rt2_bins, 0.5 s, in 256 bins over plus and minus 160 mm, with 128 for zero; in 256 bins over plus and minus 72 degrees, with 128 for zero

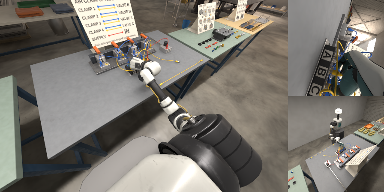R 614 -388 51, 74 -53 -43, 60 80 4, 13, tips 17 27 107, 17 67 108, 6 43 74, -10 41 64, -22 40 58. Base. Camera 101 -50 504, 43 -38 -82, -59 -80 6

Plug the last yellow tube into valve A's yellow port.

0 110 140 146 134 134 126 221 128 128 128 128 128 128 128 128 128 128 127 129 128 127 129 128 128 128
